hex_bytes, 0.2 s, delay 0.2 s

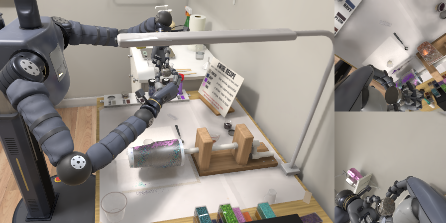R 12 499 1011, -9 -24 97, 96 -27 3, 40, tips 15 19 124, 24 74 126, 6 74 125, -10 40 66, -21 39 59. L 10 491 1048, 9 24 -97, 17 -96 -22, 32, tips 15 -21 124, 25 -68 126, 7 -69 125, -10 -43 56, -22 -41 51. Base. Camera 811, 2 56 83, 100 -3 0

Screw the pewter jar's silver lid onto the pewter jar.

800800800800800800CD980180F8008007E780080080E802800800800800800800800800800800800800D0F8008008007FC8127FF800800800800800800800800800800800800
